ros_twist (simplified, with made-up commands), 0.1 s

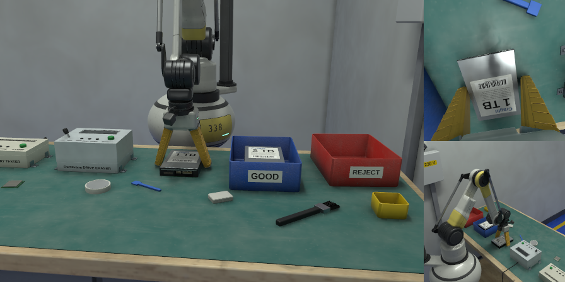R 351 -283 865, -6 7 -100, -71 -70 0, 111. Camera 1197 -859 1249, -75 60 -29, 63 78 0

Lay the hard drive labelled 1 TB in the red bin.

twist: {linear: {x: 0.000, y: 0.000, z: 0.000}, angular: {x: 0.00, y: 0.00, z: 0.00}}
gripper: {position: 0.090}
